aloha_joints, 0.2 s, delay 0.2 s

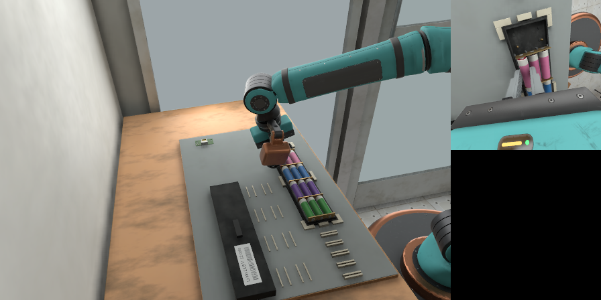R joints 41 3 104 -6 86 -109, 473 -386 41, -25 8 -96, -90 34 27, 18. Camera 993 235 648, -39 -71 -58, -86 51 -6
[0.709, 0.056, 1.820, -0.108, 1.510, -1.905, 0.16]

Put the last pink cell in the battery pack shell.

[0.717, 0.058, 1.821, -0.091, 1.512, -1.917, 0.13]
